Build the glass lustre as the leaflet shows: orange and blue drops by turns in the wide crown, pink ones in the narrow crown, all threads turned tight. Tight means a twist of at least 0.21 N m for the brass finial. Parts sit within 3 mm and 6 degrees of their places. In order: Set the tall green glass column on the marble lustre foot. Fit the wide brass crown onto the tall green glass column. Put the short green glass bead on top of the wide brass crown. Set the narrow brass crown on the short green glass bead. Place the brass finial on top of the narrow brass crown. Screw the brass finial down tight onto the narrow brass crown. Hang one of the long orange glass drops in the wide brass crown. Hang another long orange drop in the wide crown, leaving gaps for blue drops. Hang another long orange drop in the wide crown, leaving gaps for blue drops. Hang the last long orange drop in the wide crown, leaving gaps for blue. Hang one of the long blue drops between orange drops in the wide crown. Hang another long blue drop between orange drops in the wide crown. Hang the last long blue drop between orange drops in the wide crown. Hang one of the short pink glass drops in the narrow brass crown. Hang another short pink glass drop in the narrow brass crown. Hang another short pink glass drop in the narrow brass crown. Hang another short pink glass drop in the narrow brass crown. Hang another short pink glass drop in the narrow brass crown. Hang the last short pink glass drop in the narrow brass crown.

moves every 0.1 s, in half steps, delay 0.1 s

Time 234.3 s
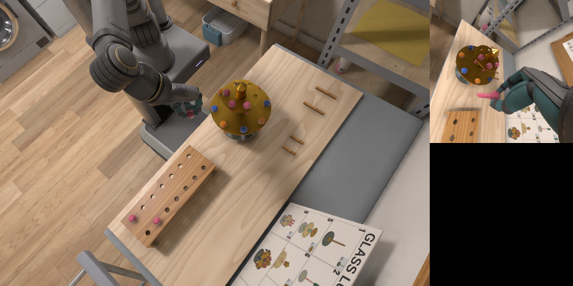C567 R479629327499599486596505528008t513525604i514553605m505538553e436587395

R596500637460494481500
R594522628462496482500
R586536613467498484500
R567544582478498489500
R546540554487500494500
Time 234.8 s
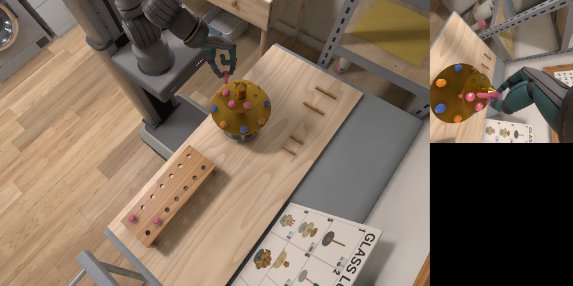C567 R500631355512590458595501530008t513525604i514553605m505538553e424584424

R524526524
R512512510
hold
hold
hold
hold
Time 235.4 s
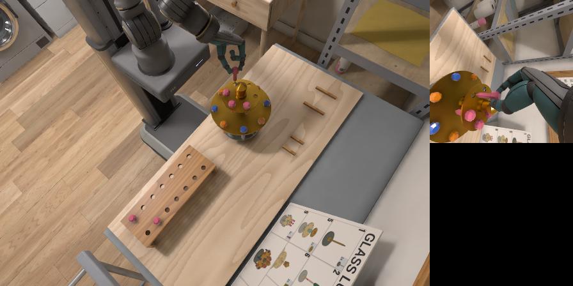C567 R504636360513588455595501530008t513525604i514553605m505538553e422585428

hold
R499500496
hold
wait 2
R501508498499498496500
R499518497498498493500
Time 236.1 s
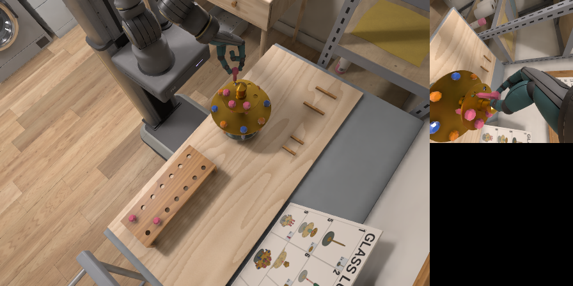C567 R504636359514588455595501530008t513525604i514553605m505538553e422585428

R499526497498500493500
R500532500
R501538498
R501544498
R501544498
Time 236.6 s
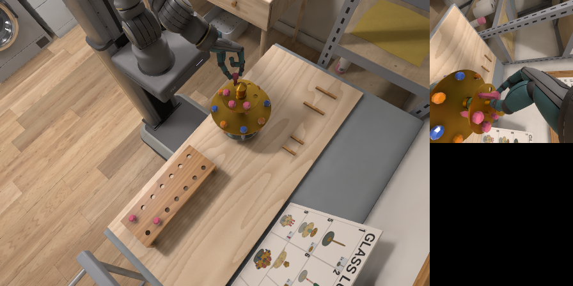C567 R504642359517587454595498530008t513525604i514553605m505538553e421585427

R500536500
R501522498
hold
hold
hold
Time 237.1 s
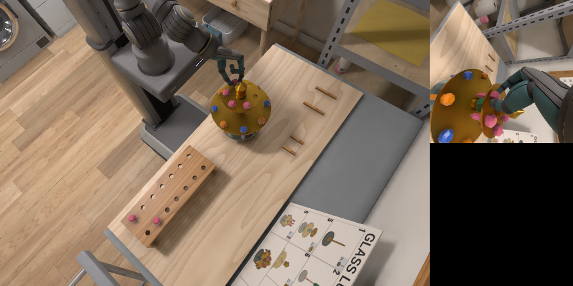C567 R504648359517587454595498530008t513525604i514553605m505538553e422584425

Rt501507498i500493498
R501498498500498500500t500502499i500498499
Rt500499500i500501500
R500496500500500500500t500499500i501501500
R499482504t500498500i500502500
R496464507t501500500i501500500
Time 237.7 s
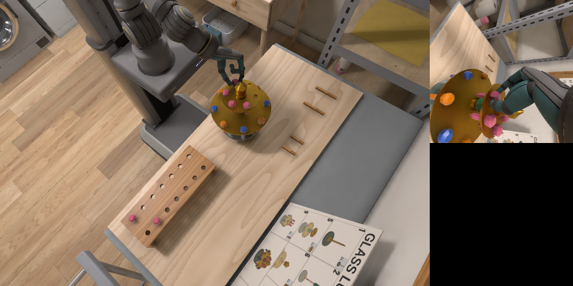C567 R504648359517587454595498531011t513523604i513555605m505538553e422584425

R491444508t500497500i500503500
R485436502t500495500i500506500m500499504
R464446474i499506500m500500505
R441464440502504501500m500500505
R419486404504522501500m500500505
